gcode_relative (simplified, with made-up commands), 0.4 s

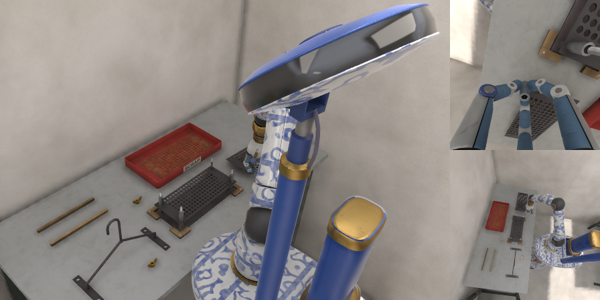R 337 -370 75, 0 0 -100, 99 -15 0, 11, tips 0 -14 146, 11 7 146, -12 7 145. Base. Camera -316 699 1130, 48 -63 -61, -76 -64 7

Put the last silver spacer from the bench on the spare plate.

G91 G1 X70.4 Y41.7 Z34.4 A0.0 B0.0 C0.0 S0.0
